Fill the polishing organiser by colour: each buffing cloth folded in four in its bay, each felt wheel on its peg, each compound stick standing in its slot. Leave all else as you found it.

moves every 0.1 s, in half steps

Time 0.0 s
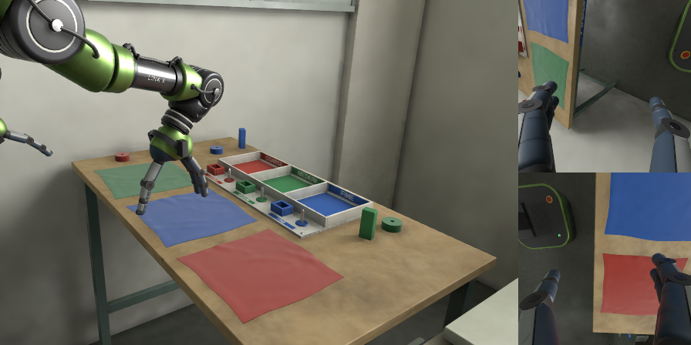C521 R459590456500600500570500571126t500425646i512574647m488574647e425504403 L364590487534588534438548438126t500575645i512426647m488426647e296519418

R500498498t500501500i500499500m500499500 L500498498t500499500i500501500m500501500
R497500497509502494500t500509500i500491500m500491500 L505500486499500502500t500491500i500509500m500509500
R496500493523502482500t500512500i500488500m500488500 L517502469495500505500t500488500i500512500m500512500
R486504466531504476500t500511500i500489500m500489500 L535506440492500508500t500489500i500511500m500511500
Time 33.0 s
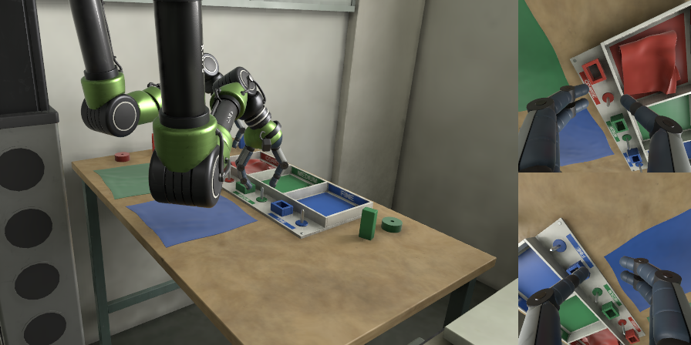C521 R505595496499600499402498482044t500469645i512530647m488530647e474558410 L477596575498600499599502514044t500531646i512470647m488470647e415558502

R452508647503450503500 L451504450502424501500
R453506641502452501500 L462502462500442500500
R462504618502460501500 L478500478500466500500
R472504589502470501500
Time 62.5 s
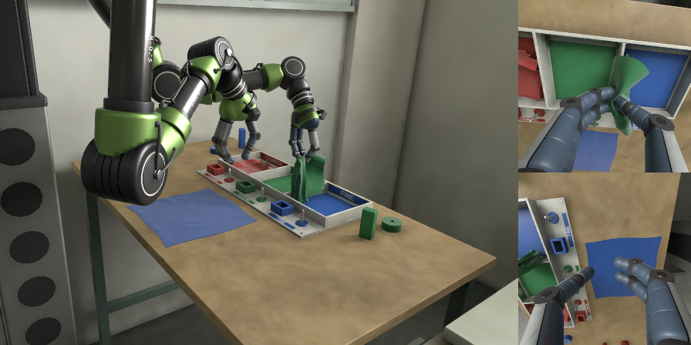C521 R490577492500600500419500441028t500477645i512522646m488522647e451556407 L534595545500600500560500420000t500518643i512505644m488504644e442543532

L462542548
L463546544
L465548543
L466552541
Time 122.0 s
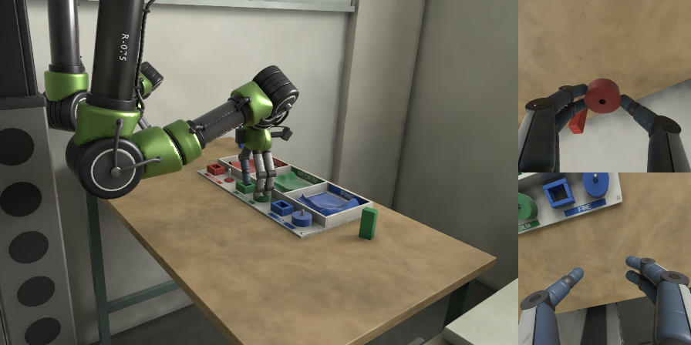C521 R501590478500600500545500411060t500461645i512538647m488538646e440556415 L402603599500597523400499505041t500528645i512469646m488470646e388558505

L639494436496544499500
L641496436498546499500
L641496434498546499500
L639498435497546497500
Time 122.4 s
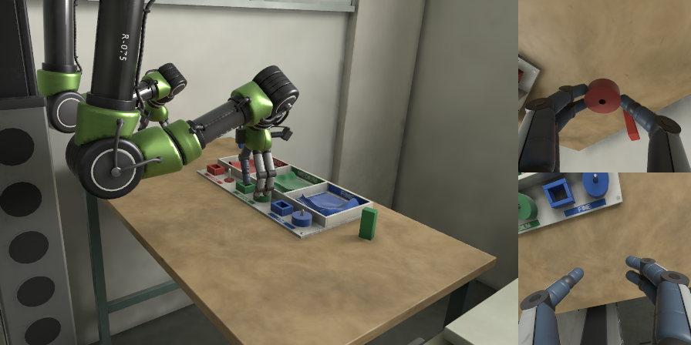C521 R501590478500600500545500411060t500461645i512538647m488538646e440556415 L426603589505598521405498531041t500528645i512469646m488470646e384558506

L639496435497546497500
L641496434499546496500
L641496436499546496500
L641496436501546496500
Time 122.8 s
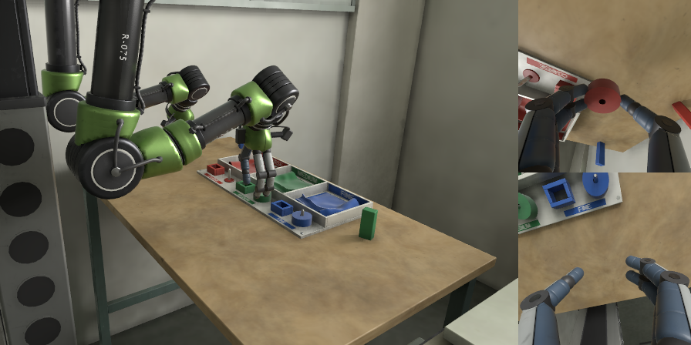C521 R501590478500600500545500411060t500461645i512538647m488538646e440556415 L450602577511598519416499555041t500528645i512469646m488470646e385558512

L639496436501546496500
L637496437501544496500
L624494442501540496500
L600492454501532498500
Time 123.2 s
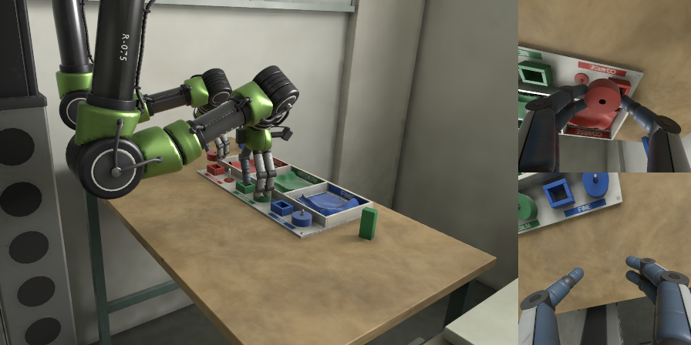C521 R501590478500600500545500411060t500461645i512538647m488538646e440556415 L473601567517597516433499574041t500528645i512469646m488470646e394559517

L566492468501522498500
L535496484500512498500
L513500493
hold
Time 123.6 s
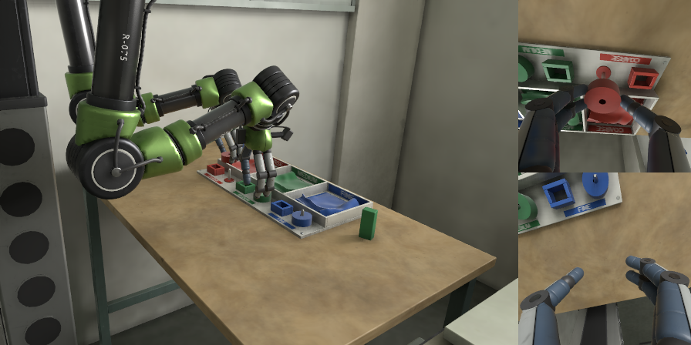C521 R501590478500600500545500411060t500461645i512538647m488538646e440556415 L482600563519597515440499580041t500528645i512469646m488470646e399558518

L498502499
hold
hold
hold
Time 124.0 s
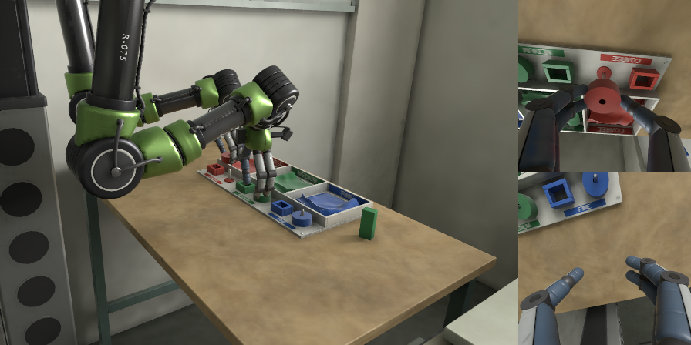C521 R501590478500600500545500411060t500461645i512538647m488538646e440556415 L482601563519597514441500581041t500528645i512469646m488470646e399558518

L498512500500500498500
L498526499497500497500
L498532499
L498530499
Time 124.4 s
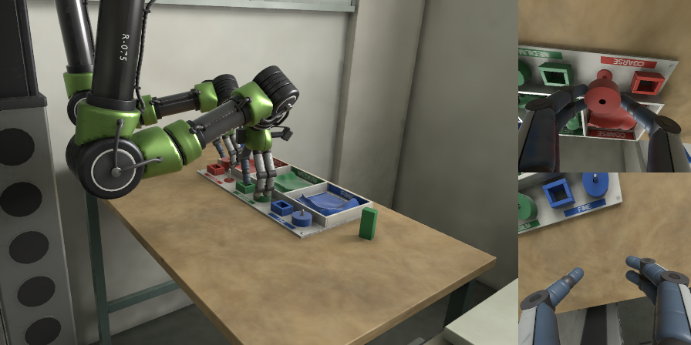C521 R501590478500600500545500411060t500461645i512538647m488538646e440556415 L482605563521597513441502581041t500528645i512469646m488470646e398558518

L498528500
L498528500
L500534500
L498540499
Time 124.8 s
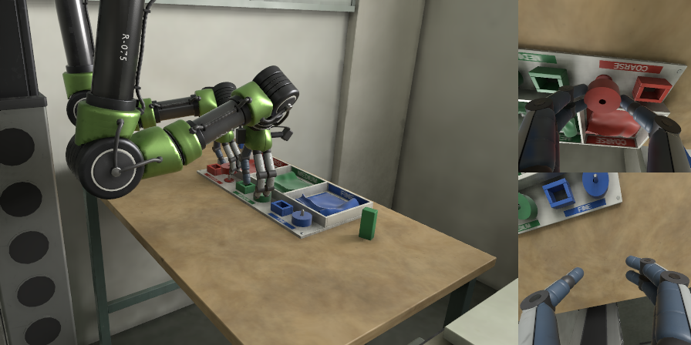C521 R501590478500600500545500411060t500461645i512538647m488538646e440556415 L482611563521597513441502581041t500528645i512469646m488470646e397558518

L498540499
L498534499
L500522498
hold
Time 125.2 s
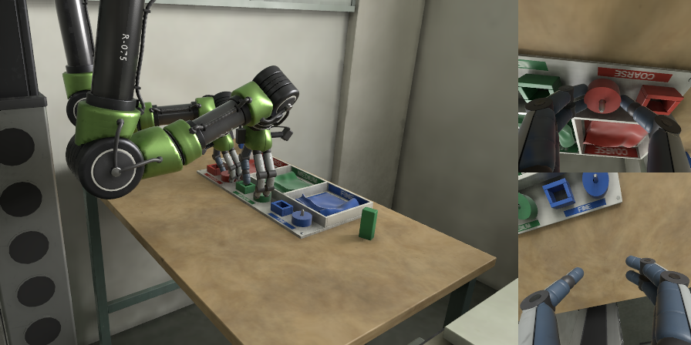C521 R501590478500600500545500411060t500461645i512538647m488538646e440556415 L482616563521597513441502581041t500528645i512469646m488470646e397558518

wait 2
Lt500493499i500506499m500507499
Lt500499500i500500501m500501500
L498500500t500502500i500499500m500498500
Lt500503500i500497500m500497500
Lt500503500i500496500m500496500
